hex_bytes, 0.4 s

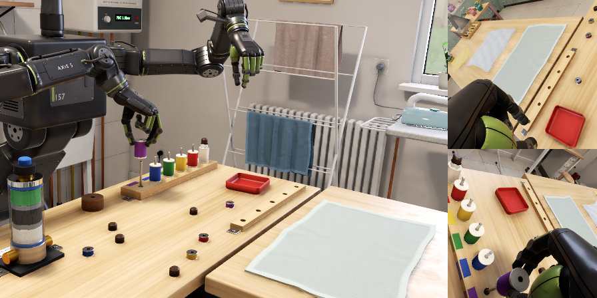R -187 332 1251, 0 100 0, 99 0 15, 23, tips 15 26 124, 24 65 125, 7 64 125, -10 42 56, -22 42 51. L 59 194 1421, 0 100 0, -50 0 87, 8, tips 15 -30 125, 16 -64 126, 6 -43 74, -10 -40 66, -21 -39 59. Base. Camera 476, 2 26 96, 100 -6 0

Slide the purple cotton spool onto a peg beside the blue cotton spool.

7FB813853800800800EB1800800800800800800800800800800800800800800800800800800800800800E95800800800800800800800800800800800800800800800800800800
